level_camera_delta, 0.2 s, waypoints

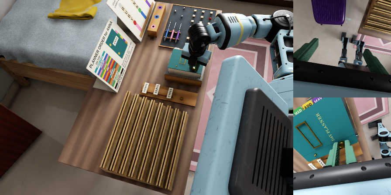R 131 921 592, -1 100 -2, 88 0 -48, 15. L -34 648 -67, 0 100 0, 28 0 96, 110. Base. Camera 1036, -8 89 44, 100 9 0

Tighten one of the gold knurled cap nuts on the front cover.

R500500500500516499486 L500500500 B500500500
